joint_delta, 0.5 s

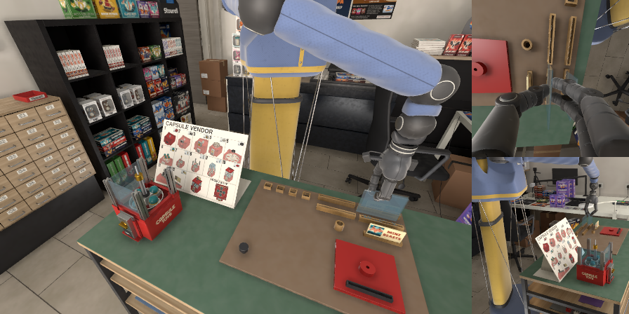R joints 85 -4 -112 75 -66 7 12, 708 233 155, -11 4 -99, -92 37 11, 0, tips 0 -11 176, 15 9 178, -15 9 177. Torso joints 934. Base. Camera 1244 -208 650, -84 -4 -55, -3 100 -2

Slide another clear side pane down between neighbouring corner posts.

R542642511671491477521500t500529484i500476488m500478489 T498 B500500500
